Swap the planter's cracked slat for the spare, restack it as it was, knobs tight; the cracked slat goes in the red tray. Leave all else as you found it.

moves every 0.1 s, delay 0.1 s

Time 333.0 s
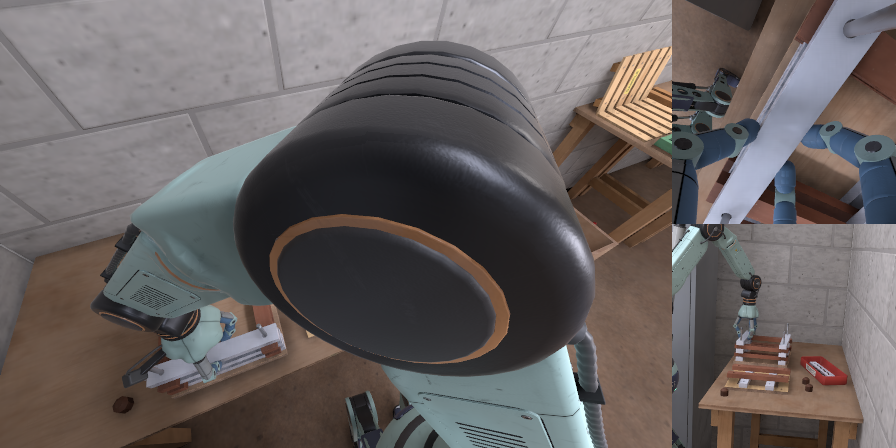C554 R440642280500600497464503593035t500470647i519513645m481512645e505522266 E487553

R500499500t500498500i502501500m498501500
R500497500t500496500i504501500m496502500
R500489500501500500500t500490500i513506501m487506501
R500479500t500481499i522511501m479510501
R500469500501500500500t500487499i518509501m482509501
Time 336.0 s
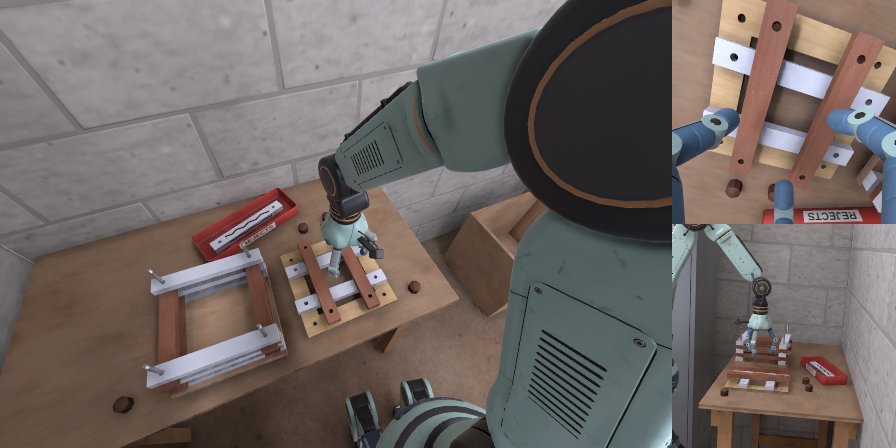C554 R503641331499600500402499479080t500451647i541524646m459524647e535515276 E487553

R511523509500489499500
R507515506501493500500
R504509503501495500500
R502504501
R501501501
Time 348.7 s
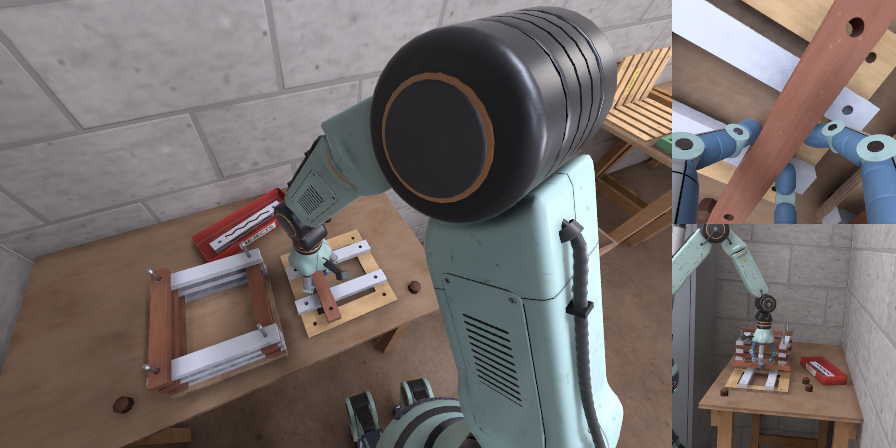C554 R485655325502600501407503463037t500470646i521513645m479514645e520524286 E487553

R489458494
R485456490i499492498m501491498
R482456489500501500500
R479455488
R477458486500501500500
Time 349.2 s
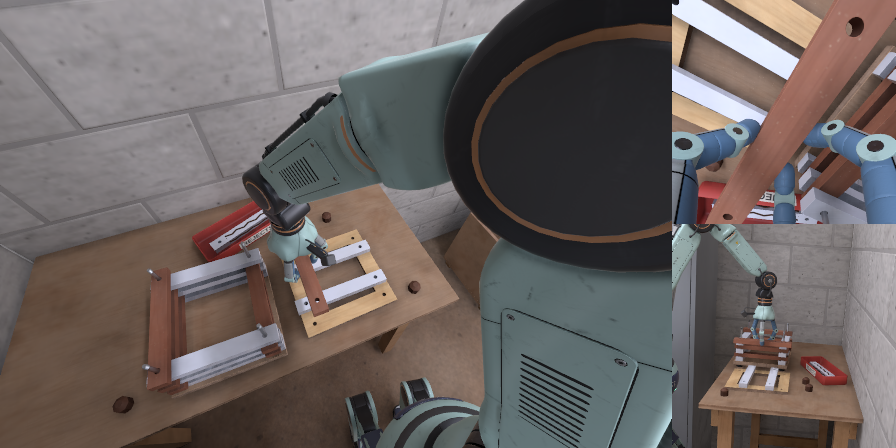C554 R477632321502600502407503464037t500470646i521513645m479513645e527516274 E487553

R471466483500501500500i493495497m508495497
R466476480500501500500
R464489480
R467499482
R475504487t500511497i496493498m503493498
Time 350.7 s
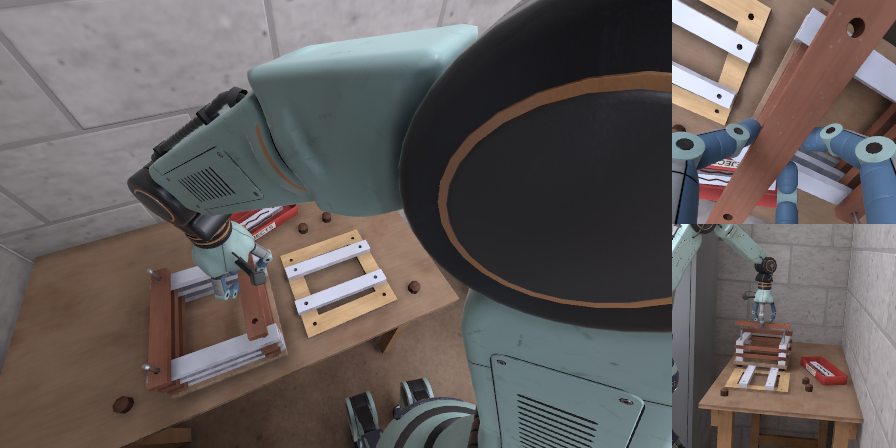C554 R454622307502600502406503466034t500470647i517514644m482514644e520516269 E487553

R500508500
R500511500
R500515500
R500521499
R501525499
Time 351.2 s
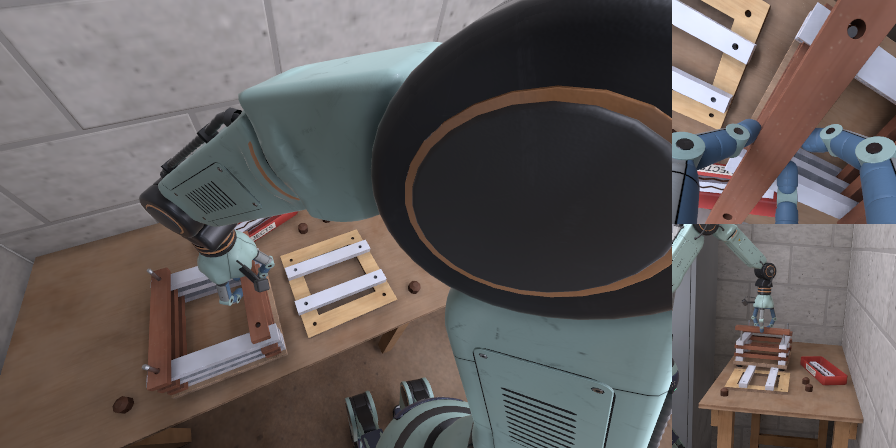C554 R453628307502600502406503465033t500471647i517514643m483514644e518517270 E487553

R501522499
R501517499
R501511499
R500506499
R500503499
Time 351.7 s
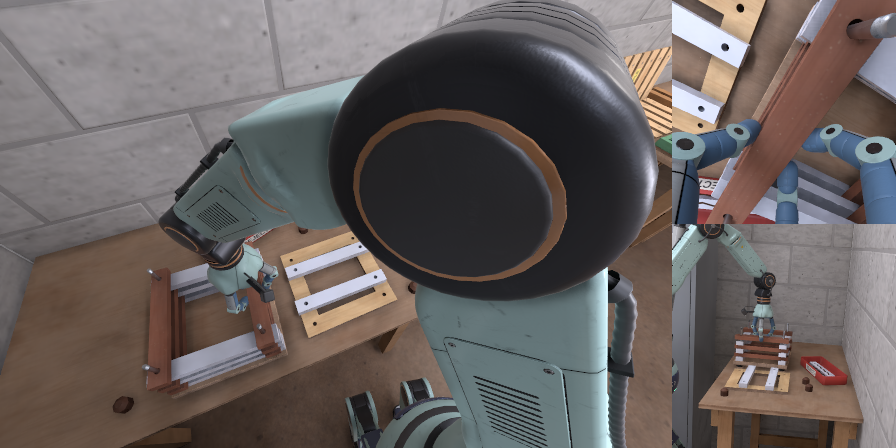C554 R454638307502600502406503465033t500471647i517514643m483514644e513521273 E487553

hold
R501500499
hold
Rt500508497i498496499m502496499
Rt500503499i499498500m501499500
R501499499t500499500i501500500m499500500
Rt500497500i503501500m497501500
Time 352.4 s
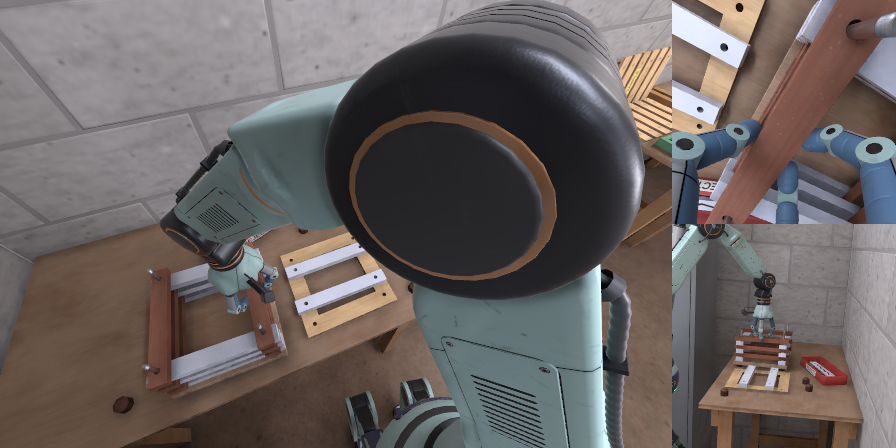C554 R454638307502600502406503465034t500470647i517514644m483514644e513521273 E487553

R500497499t500495500i505502500m495502500
R500488500t500483500i520508502m481508502
R500477500499500500500t500484500i523510502m477510502
R501468500499500501500i518507502m482507502
R502463501499501502500
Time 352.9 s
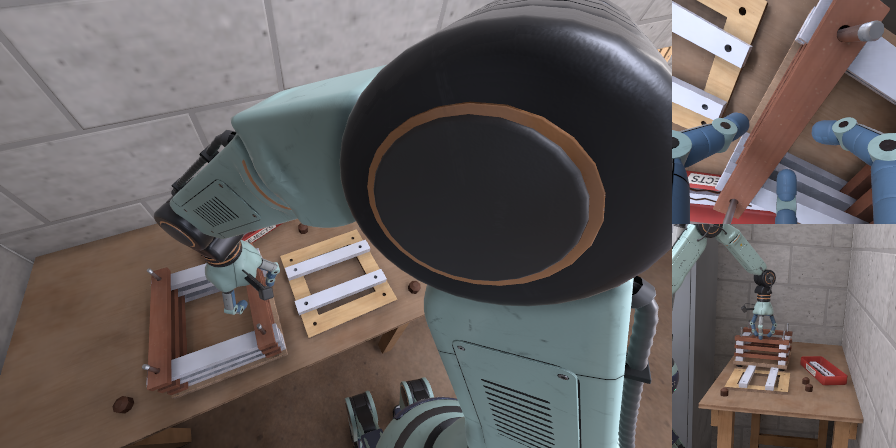C554 R454633307502600502406503465064t500456647i532521646m468521646e516519272 E487553

R511464503499507501500
R523469506499514501500i502500500
R537482511499524501500
R548497514499532500500
R550511515499537499500
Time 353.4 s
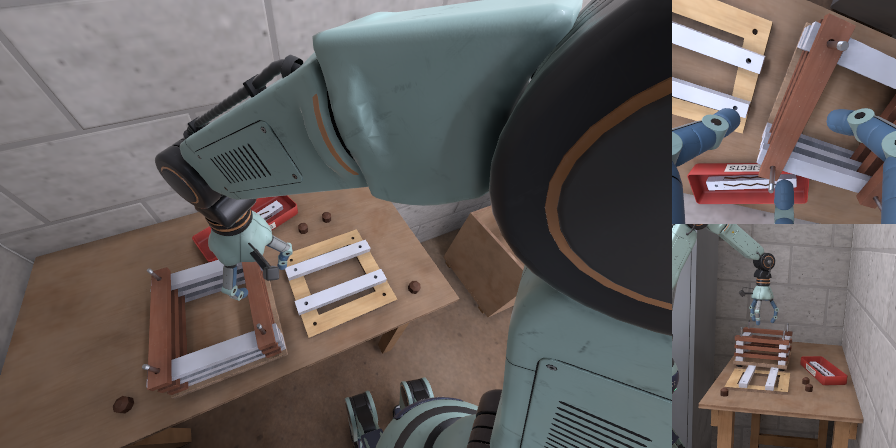C554 R466616310499600500400499492080t500452647i541524646m459524646e532512266 E487553

R545522513500538499500
R539532512500538499500
R534540510500536500500
R531545509500534500500
R527545508500533500500
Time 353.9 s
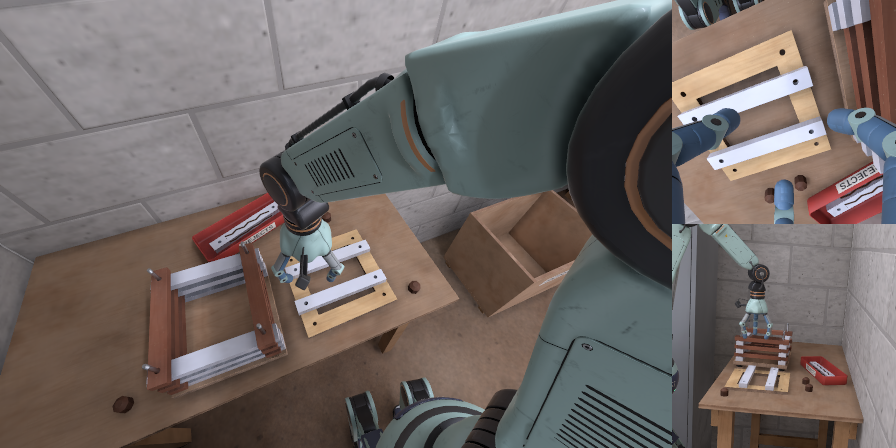C554 R487630316500600500415500553080t500452647i541524646m459524646e534512268 E487553

R525544508500531500500
R523540507500529499500
R518530505501522499500
R512520503501514500500
R507511502500508500500
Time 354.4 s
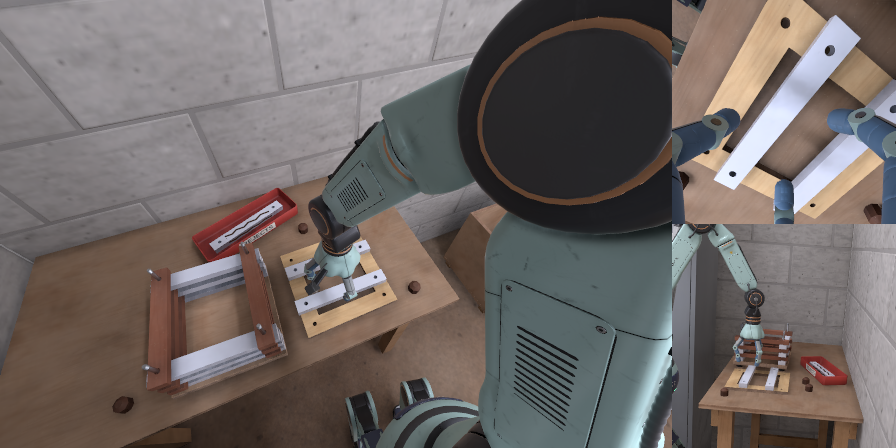C554 R500652320500600500455500590080t500452647i541524646m459524646e530517279 E487553

R503505501500504500500
hold
R501501500
hold
R500500500
R499501500t500506500i495497500m505497500
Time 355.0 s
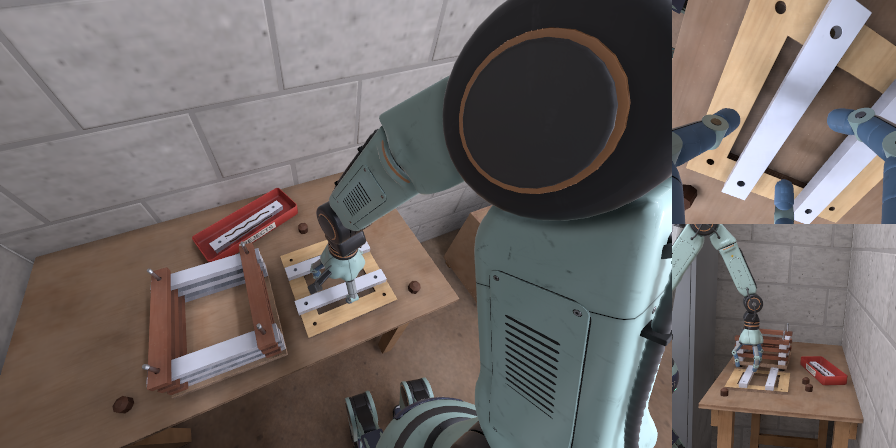C554 R502655321500600500463500593080t500452647i541524646m459524646e530519282 E487553

R499510500t500512500i490494500m510494500
R500520500t500512500i490494500m510494500
R500523501t500512500i490494500m510494500
R500521501t500513500i490495500m510494500
R500513500t500511500i490495500m510494500
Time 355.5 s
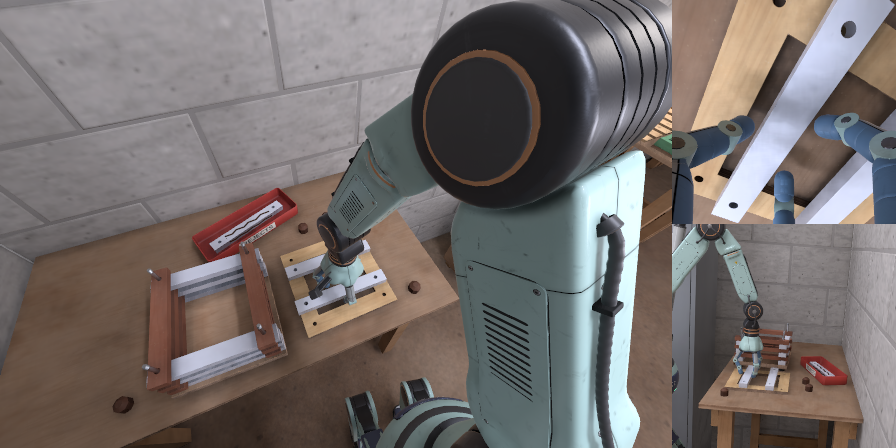C554 R502663321500600500463500593054t500466647i530517646m470518647e526522286 E487553

Rt500506500i496498500m504497500
Rt500499499i502500500m504497500
Rt500506498i497496499m504496498
Rt500510496i492493496m509493496
Rt500514496i487492495m511492495
Ri489492496
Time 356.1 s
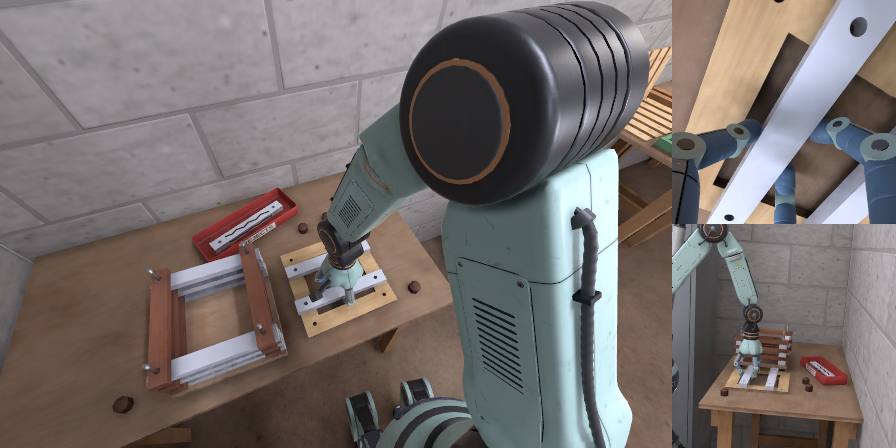C554 R502665321500600500463500593040t500471647i523515646m478515646e525524289 E487553

Ri494493497m506492496
Rt500512496i497492498m504491497
Ri498492498m503491497
R500499500
R500495500499500499500i499491499m502490498
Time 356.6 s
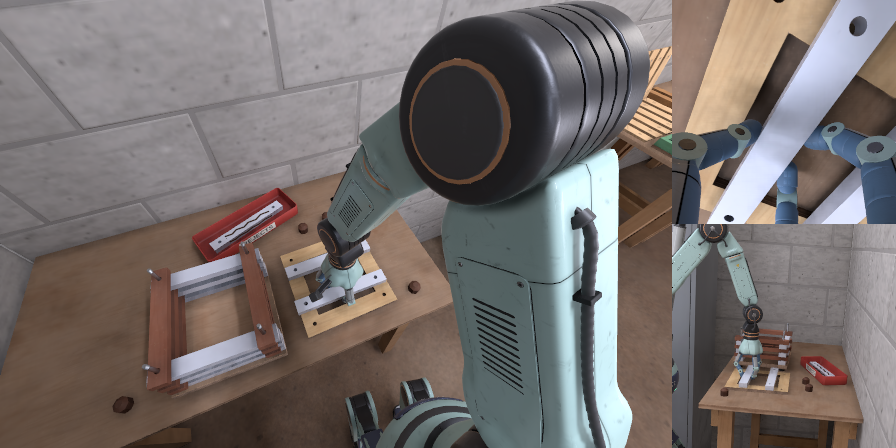C554 R502665321500600500463500593035t500471647i519514645m481514645e525524289 E487553

R500490500498500499500i495494497m506493497
R500480500498500499500
R500470500
R500459500
R500452499
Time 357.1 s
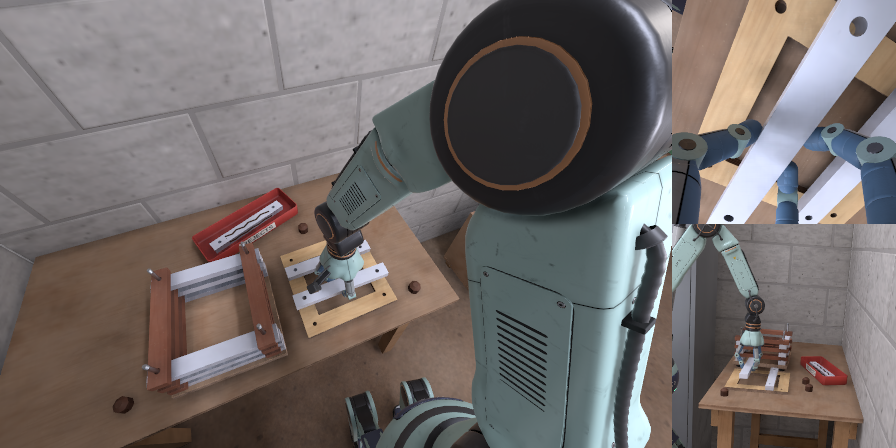C554 R502654321501600498463503593034t500471647i518515644m482515645e528520283 E487553

R500447499
R500445499500501500500
R497447497
R491450494
R479458487
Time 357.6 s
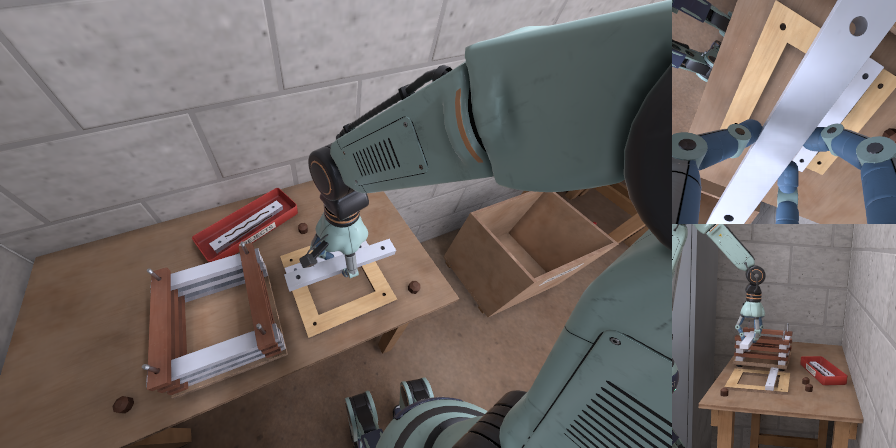C554 R501625320501600498463502593034t500471647i518515644m482515645e539510265 E487553

R468468479499501499500
R461483473
R456494471
R455499470
R455501470
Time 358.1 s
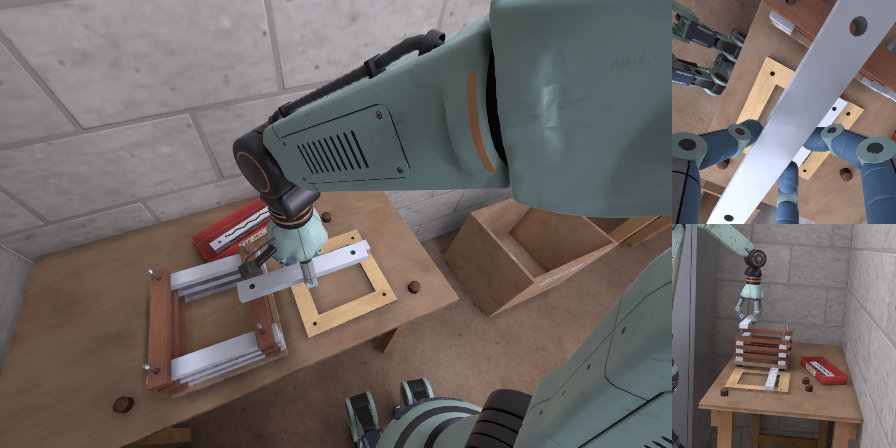C554 R479613305503600498464503593034t500471647i518515644m482515645e539509260 E487553

R454502469499501501500
R455503469
R454506469
R455509470
R458512472
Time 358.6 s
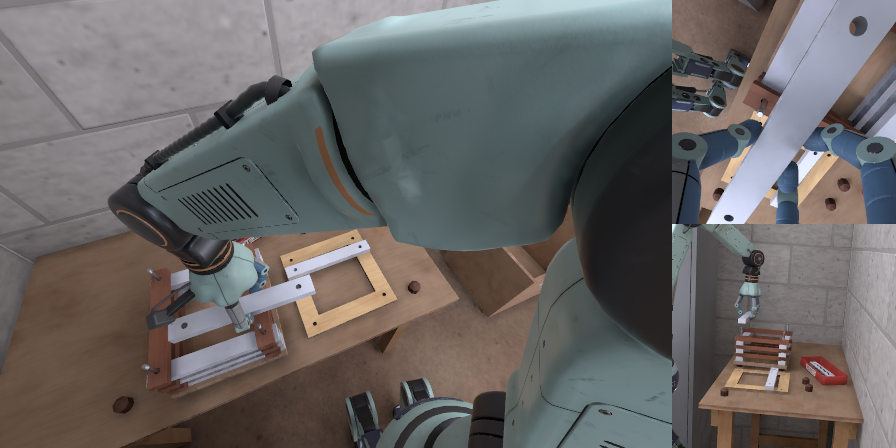C554 R457615290503600498465503594034t500471647i518515644m482515645e529511262 E487553

R463513476
R472511482
R482508488
R490505493
R495502497
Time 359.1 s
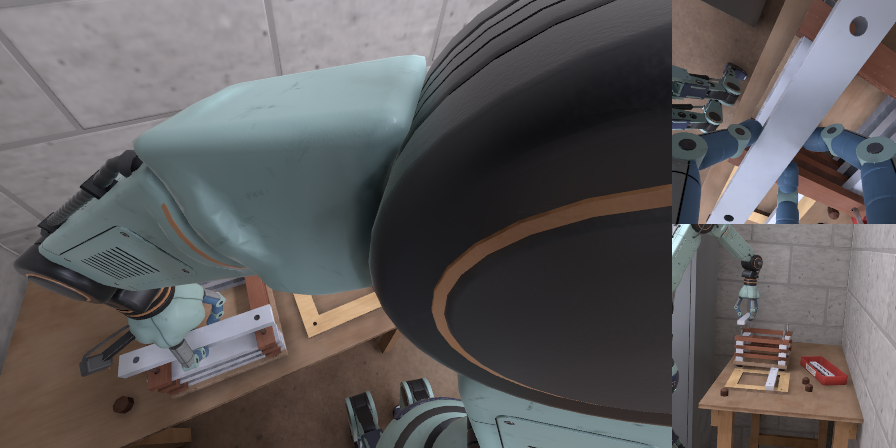C554 R442620280502600498465503594034t500471647i518515644m482515645e516516263 E487553

R498501499
hold
hold
hold
R501504501
R501508501
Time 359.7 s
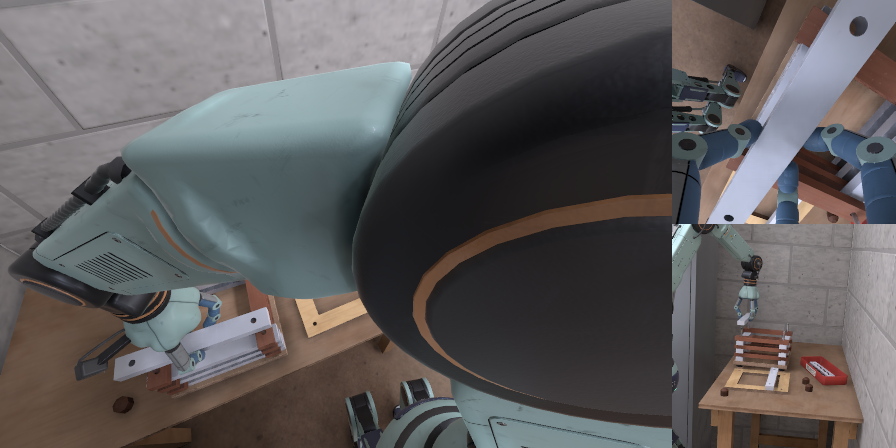C554 R441621279502600498465503594034t500471647i518515644m482515645e514516263 E487553

R501508501
R500507500
R500507500
R500508500
R500513500
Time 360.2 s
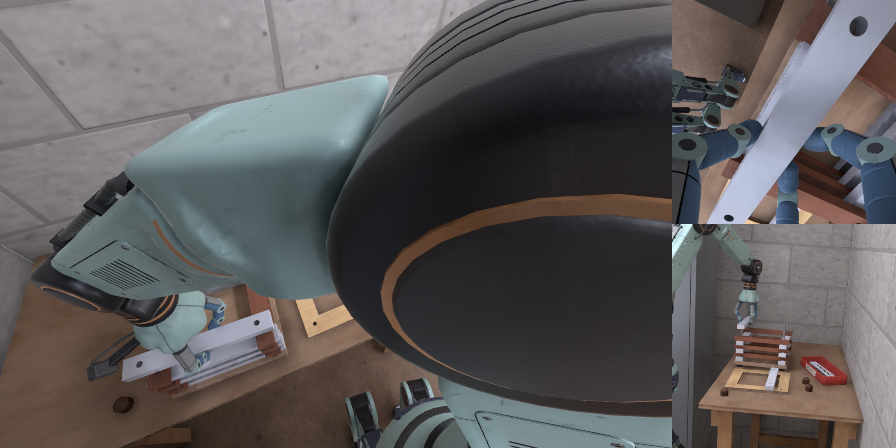C554 R441625280502600498465503594034t500471647i518515644m482515645e513517263 E487553

R500519500
R500518500
R500513500
R500508500
R500505500
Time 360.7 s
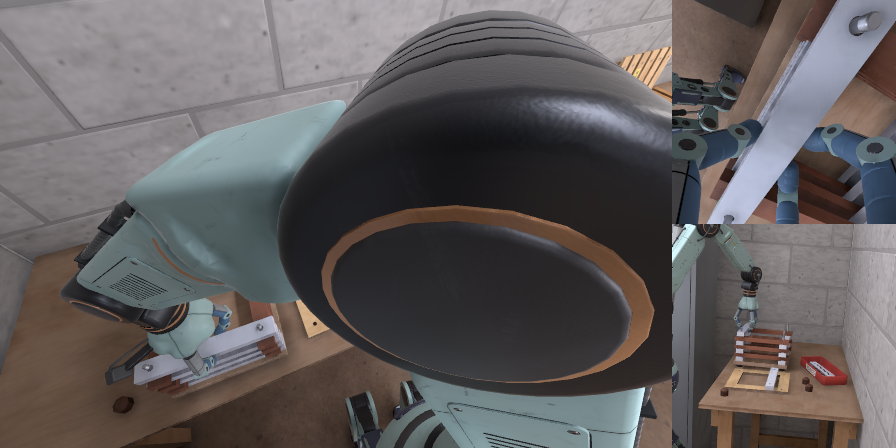C554 R441634279502600498465503594034t500471647i518515644m483515645e509519265 E487553

R500502500
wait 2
Rt500506498i498497499m502496499
R500500500t500499500i499500500m500499500
Rt500498500i502501500m498501500
R500498500t500496500i504502500m496502500
R500489500t500491500i512505501m488505501
R500479500501501501500t500481499i522509502m477510501
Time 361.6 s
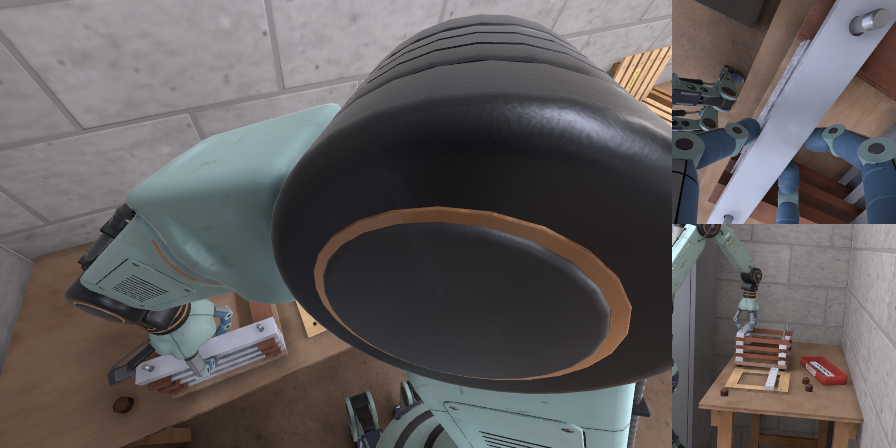C554 R441633279502600498465503594040t500468647i520516644m480516645e510519265 E487553

R501470499t500485499i519507502m480508501
R502466502502500501500
R511471514t500498500i506502501m495501501
R522480527
R529489535500499500500
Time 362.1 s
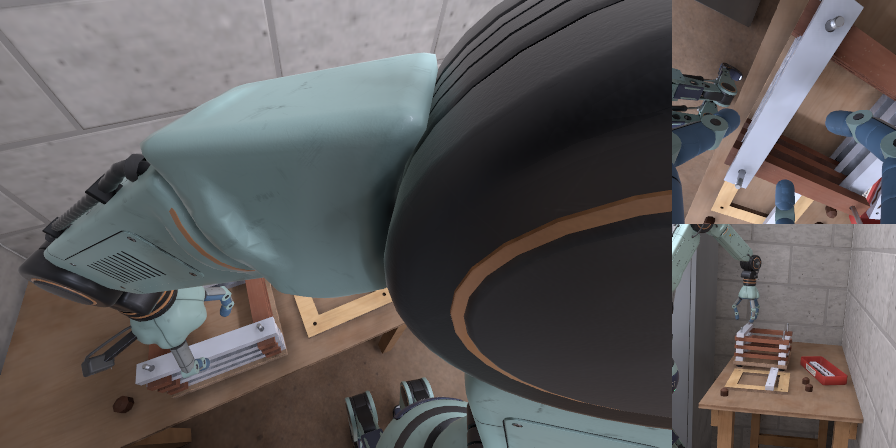C554 R444618284500600500465500594080t500452646i540524647m459524646e520514263 E487553

R532495539i501500500
R533497541
R533498541m499500500
R533498541
R533498541
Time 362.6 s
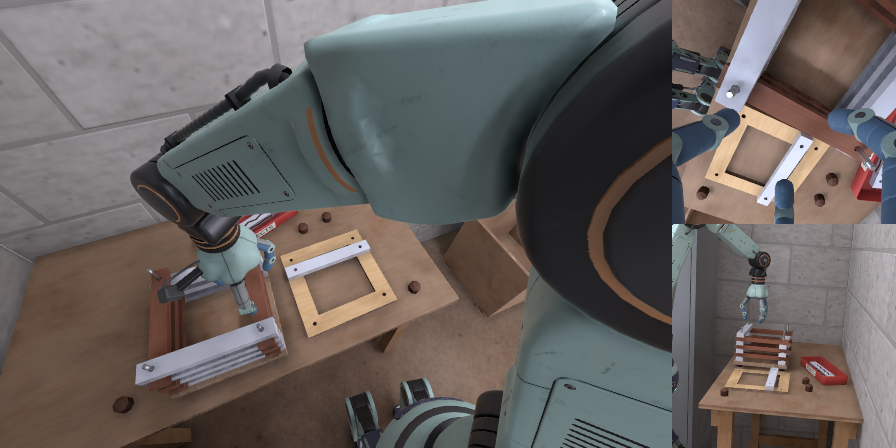C554 R460615303500600499465501594080t500452647i542524647m459524647e528512265 E487553

R533500541501499499500
R532506540
R530516539
R527525535
R523535529
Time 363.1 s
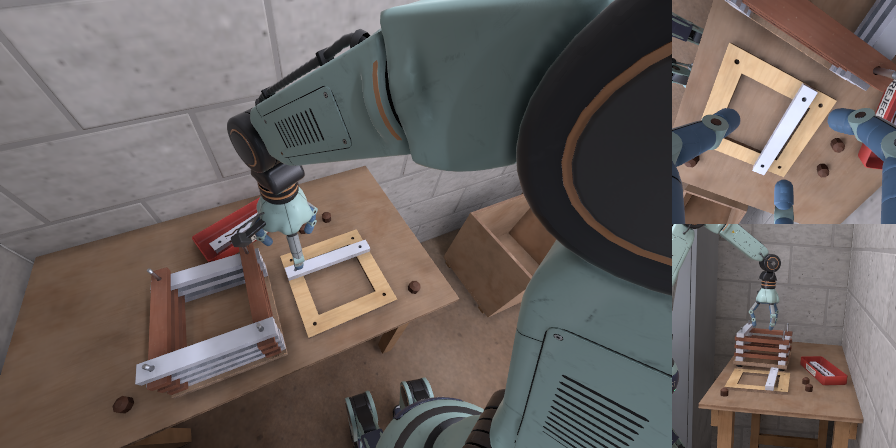C554 R479620327500600499464501593081t500452647i542524647m458524647e531514273 E487553

R519542524
R516545521501499500500
R515546519
R513544517
R511538515
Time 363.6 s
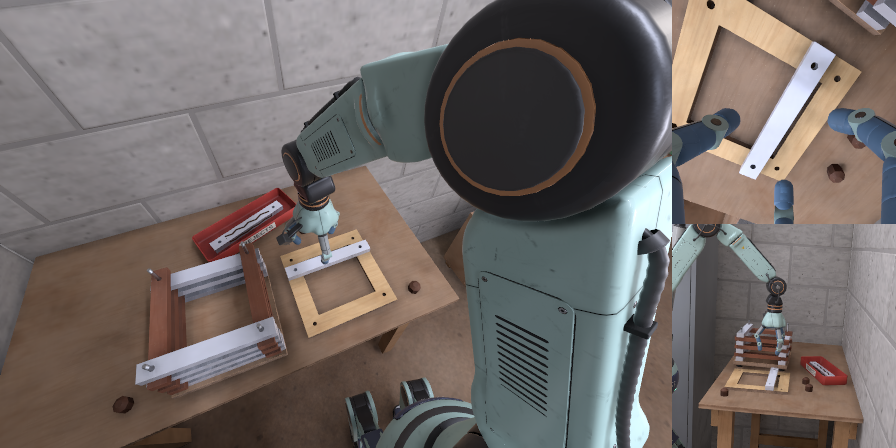C554 R488641338500600499463501593081t500452647i542524647m458524647e527521284 E487553

R509528511
R506518507
R503510504
R502505502
R501502501
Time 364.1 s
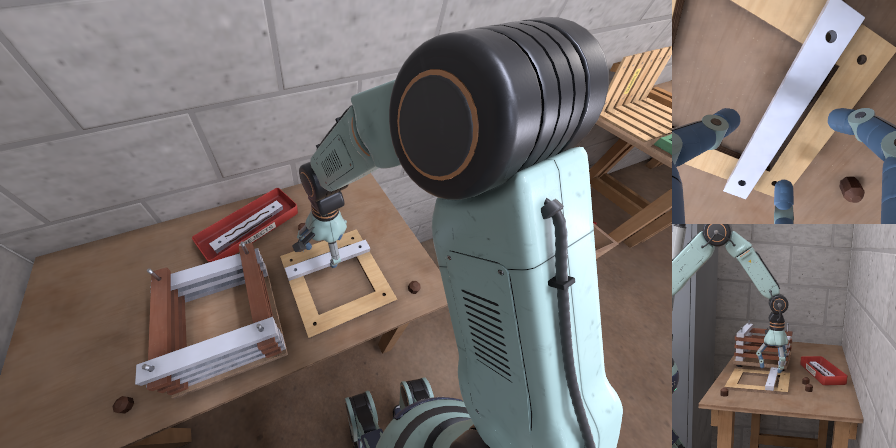C554 R493654344500600500463500593081t500452647i542524647m458524647e524527293 E487553

hold
hold
R499510500500499500500t500506500i495497500m505497500
R499521500t500512500i490494500m510494500
R500524500t500512500i490494500m511494500
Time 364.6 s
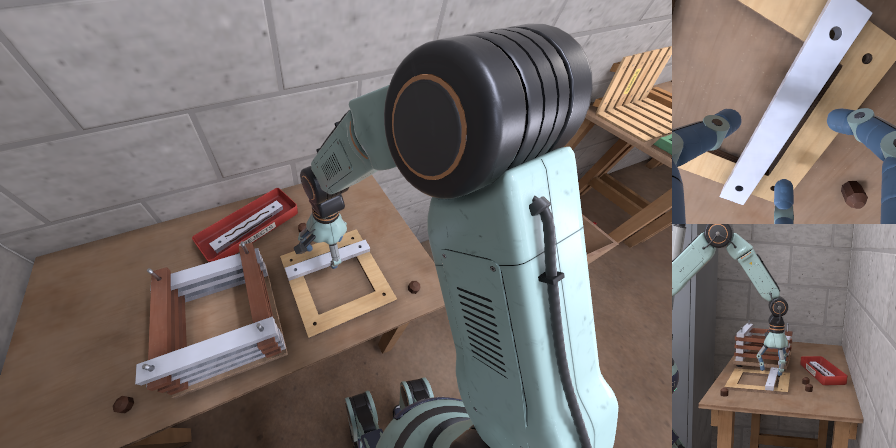C554 R493658344500600500462500593076t500455647i540523647m460523647e523528294 E487553

R500521500t500512500i489494500m511494500
R500513500500499500500t500513500i489494500m511494500
Rt500506500i495497500m505497500
Rt500505499i494496498m507496498
Rt500507497i491494496m510494496
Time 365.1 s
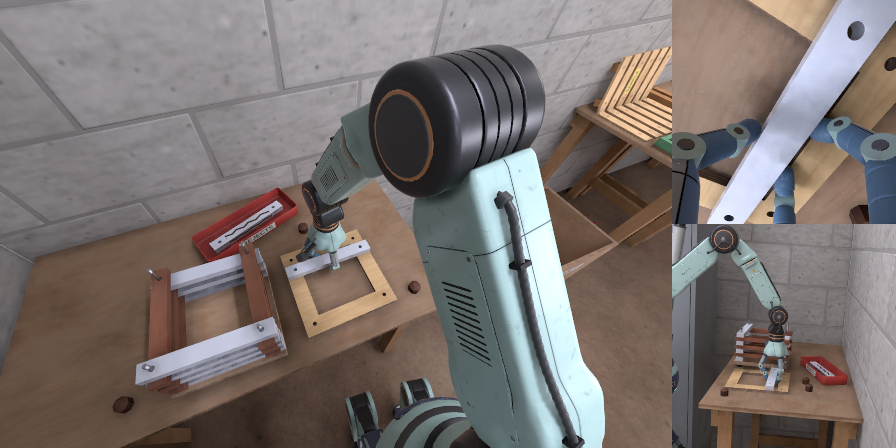C554 R493665344500600500461500592046t500470647i527516647m474516647e521533298 E487553

Rt500510496i488492495m512492495
Rt500510496i491493496m509493496
Rt500511496i492493497m509492496
Rt500512496m506493497
Rt500511497m507493497
hold
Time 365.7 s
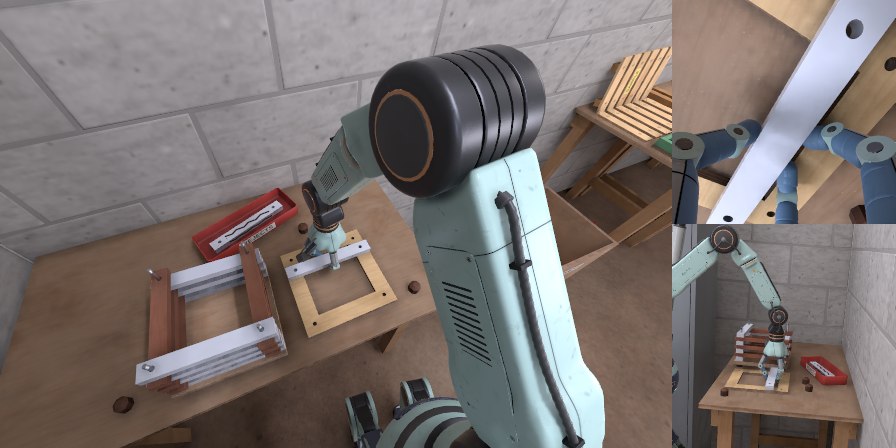C554 R493665344500600500461500592034t500471646i518514644m482514644e521533298 E487553

R500499500
R500495500499500499500
R500490500498500499500
R500481500498500499500
R500471500m503493498
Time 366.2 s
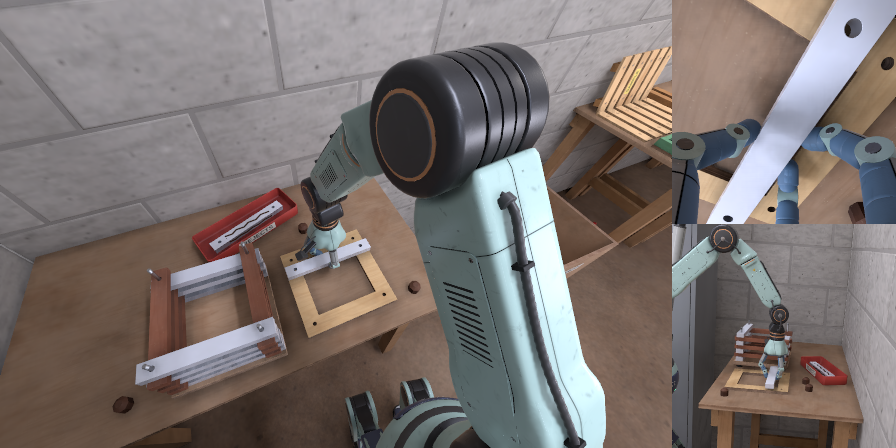C554 R493663344501600498461502592033t500470647i517514644m484514644e521532298 E487553

R500459500
R500452499500501500500
R500448499
R500447500
R497446499
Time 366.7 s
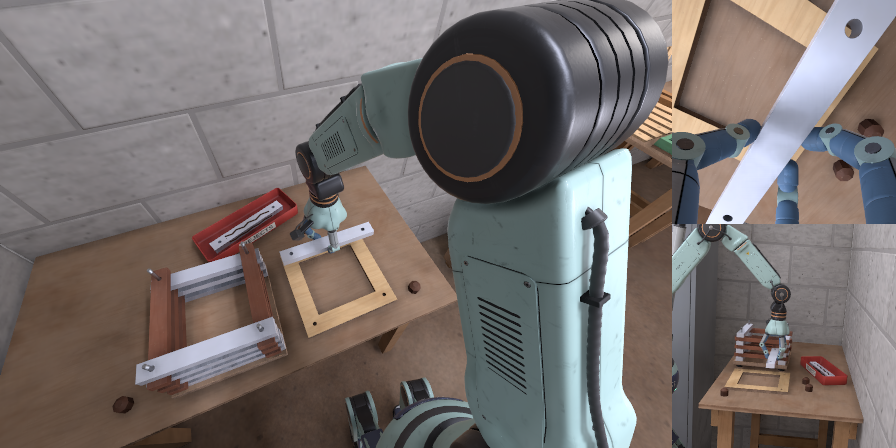C554 R493638344501600498462502593033t500470647i517514644m484514644e529520284 E487553

R491450497
R478457493499501500500
R465467490
R455481488
R451493486500501500500
